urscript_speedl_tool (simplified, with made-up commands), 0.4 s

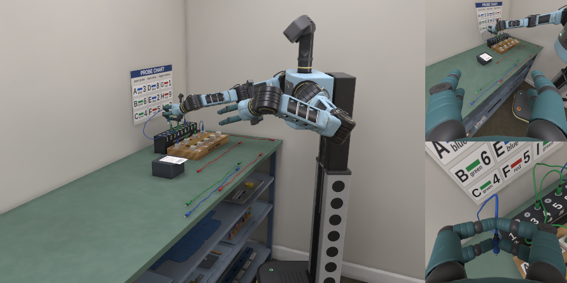R -247 469 2076, -72 43 54, 70 42 58, 0, tips 19 -5 107, 19 6 108, -19 10 108, -19 -10 108. L 91 293 1297, -31 40 86, 94 0 33, 112, tips 19 66 131, 19 -66 131, -19 -66 131, -19 66 131. Base. Camera 685, 0 28 96, 100 0 0

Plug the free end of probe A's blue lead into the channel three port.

right: speedl(in_tool([0.053, 0.114, 0.158, 0.23, 0.64, -0.87]), a=5)
right: rq_move(255)
right: set_thumb([0.000, 0.000, 0.000])
right: set_index([0.000, 0.000, 0.000])
right: set_middle([0.000, 0.000, 0.000])
right: set_ring([0.000, 0.000, 0.000])
left: speedl(in_tool([0.001, 0.001, 0.001, 0.00, 0.00, 0.00]), a=5)
left: rq_move(0)
left: set_thumb([0.000, 0.000, 0.000])
left: set_index([0.000, 0.000, 0.000])
left: set_middle([0.000, 0.000, 0.000])
left: set_ring([0.000, 0.000, 0.000])
set_base([0.000, 0.000, 0.000])
